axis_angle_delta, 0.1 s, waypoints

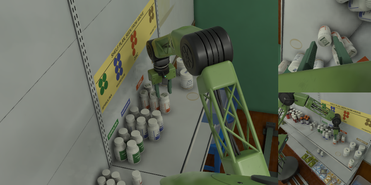R 916 -52 99, 0 0 -100, 2 100 0, 47. Base. Camera -299 449 1145, 75 -24 -61, -38 -92 -11

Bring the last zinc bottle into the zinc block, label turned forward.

position: 0.4 -1.9 0.7; rotation: 0.00 0.00 1.00 7.6; gripper: 5.0
base: 0.0 0.0 0.0
